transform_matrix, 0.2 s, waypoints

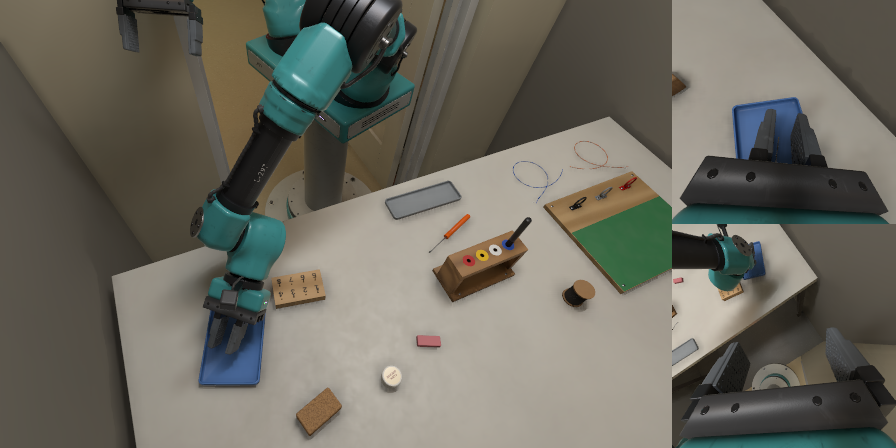R 531 170 351, 42 46 -79, 75 -67 1, 94. L 709 548 55, 73 44 -52, 51 -86 -1, 22. Camera 730 805 739, -40 -39 -83, -75 65 6
right matrix: 0.519 0.746 0.417 0.531 0.589 -0.666 0.458 0.170 0.619 0.008 -0.785 0.351; gripper: 0.094
left matrix: 0.451 0.512 0.731 0.709 0.264 -0.859 0.439 0.548 0.852 -0.005 -0.523 0.055; gripper: 0.022

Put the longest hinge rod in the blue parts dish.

left matrix: 0.453 0.511 0.730 0.704 0.264 -0.859 0.438 0.544 0.852 -0.005 -0.524 0.073; gripper: 0.059
